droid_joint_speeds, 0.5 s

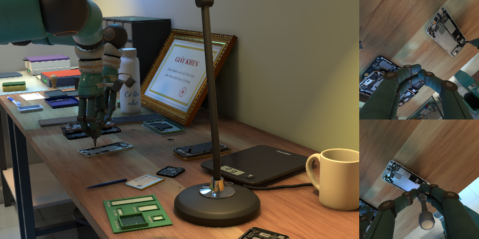R joints 116 52 -89 99 95 -76 -154, 509 -88 66, 0 0 -100, -71 -71 0, 4, tips 0 -10 145, 12 9 146, -12 13 146. L joints 107 35 -73 60 -77 93 -90, 562 48 56, -29 -12 -95, -70 -65 29, 0, tips 0 6 145, 12 -4 146, -12 -3 146. Torso joints 381. Base. Camera 172 -1256 391, 43 87 -25, 90 -45 -2

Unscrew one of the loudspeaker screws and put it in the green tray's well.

[0.03, 0.02, -0.04, 0.03, 0.02, 0.03, 1.83, 1.00, 0.000, 0.009, -0.007, 0.000, -0.007, -0.003, 0.000, -0.008, -0.006, 0.00, 0.00, 0.00, 0.00, 0.00, 0.00, 0.00, 1.00, 0.000, 0.000, 0.000, 0.000, 0.000, 0.000, 0.000, 0.000, 0.000, 0.001, 0.000, 0.000, 0.000]
